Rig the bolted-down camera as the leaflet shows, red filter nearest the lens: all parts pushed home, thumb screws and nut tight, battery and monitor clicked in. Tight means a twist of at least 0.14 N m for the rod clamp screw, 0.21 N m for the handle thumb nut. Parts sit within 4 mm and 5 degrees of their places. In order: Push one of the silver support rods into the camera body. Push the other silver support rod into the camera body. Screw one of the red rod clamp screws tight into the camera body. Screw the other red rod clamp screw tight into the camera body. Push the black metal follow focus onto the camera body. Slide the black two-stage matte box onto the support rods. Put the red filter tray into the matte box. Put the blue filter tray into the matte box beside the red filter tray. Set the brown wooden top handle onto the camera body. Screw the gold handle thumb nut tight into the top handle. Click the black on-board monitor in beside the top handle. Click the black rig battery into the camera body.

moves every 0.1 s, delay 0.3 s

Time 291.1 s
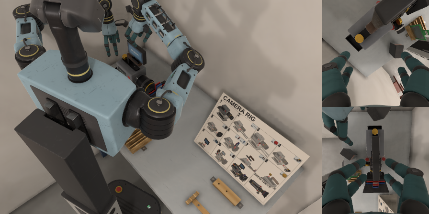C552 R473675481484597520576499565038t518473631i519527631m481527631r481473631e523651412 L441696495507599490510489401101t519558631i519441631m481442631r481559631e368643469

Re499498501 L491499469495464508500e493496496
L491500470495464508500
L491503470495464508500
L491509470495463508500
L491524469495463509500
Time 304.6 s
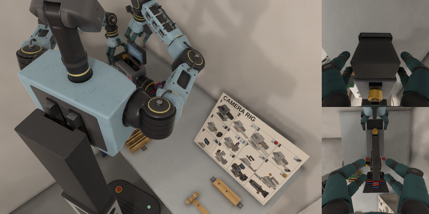C552 R473675481484597520576499565038t518473631i519527631m481527631r481473631e523651412 L444731516518596480575500566100t519558631i519442631m481442631r481557631e384656472

hold
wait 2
L498486501
L495472503
L491456501
L487446494
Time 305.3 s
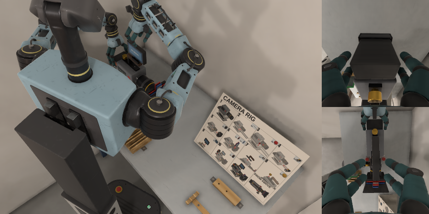C552 R473675481484597520576499565038t518473631i519527631m481527631r481473631e523651412 L444732516518596480575500566097t519557631i519444632m481443631r481556631e385656472

L483445479
L481449466
L482459461
L485469464
L491481475
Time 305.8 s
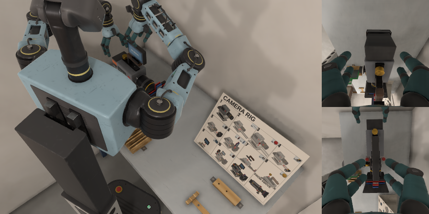C552 R473675481484597520576499565038t518473631i519527631m481527631r481473631e523651412 L439713514518596481575499566097t519557631i519444632m481443631r481557631e376649472

hold
hold
hold
hold
hold
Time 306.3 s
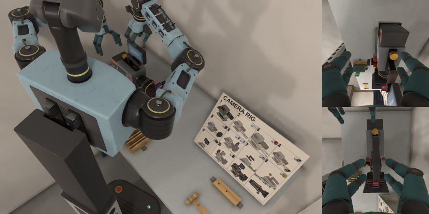C552 R473675481484597520576499565038t518473631i519527631m481527631r481473631e523651412 L434703504518596481575499566097t519557631i519444632m481443631r481557631e364645467

R502493487
R505488475
R507481463e526494488
R509478455e532483485
R509478455e531479484
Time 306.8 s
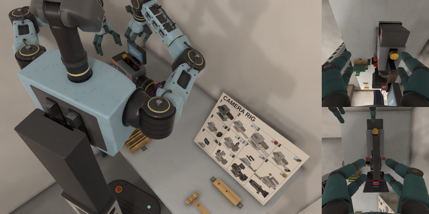C552 R473674480484597521576499565038t518473631i519527631m481527631r481473631e523651411 L434703504518596480575500566097t519557631i519444632m481443631r481557631e364645467

R507481459e524485486
R504487472e513491492
hold
hold
hold
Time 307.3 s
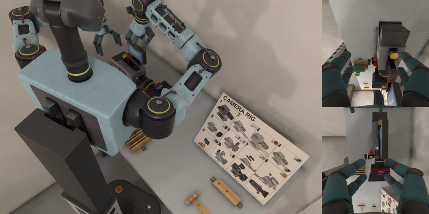C552 R477666464484596522576498564038t518473631i519527631m481527631r481473631e535646405 L434703503518596480575500566097t519557631i519444632m481443631r481557631e364645467

hold
hold
hold
hold
hold
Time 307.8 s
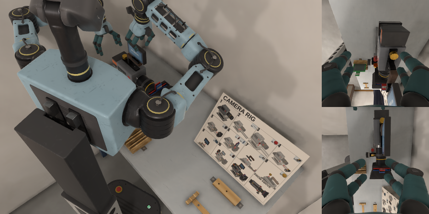C552 R477665462484597520576499565038t518473631i519527631m481527631r481473631e537645404 L434703504518596480575500566097t519557631i519444632m481443631r481557631e364645467

hold
hold
hold
hold
hold
hold
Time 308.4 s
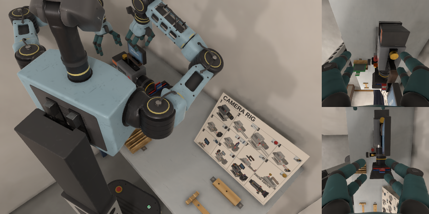C552 R477665462484597520576499565038t518473631i519527631m481527631r481473631e537645404 L434703504518596480575500566097t519557631i519444632m481443631r481557631e364645467

hold
hold
hold
hold
hold
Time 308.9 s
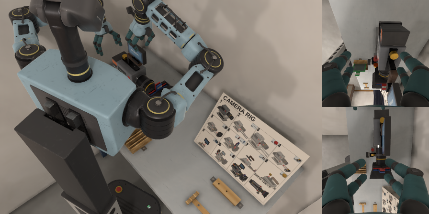C552 R477665462484597520576499565038t518473631i519527631m481527631r481473631e537645404 L434703503518596480575500566097t519557631i519444632m481443631r481557631e364645467

done
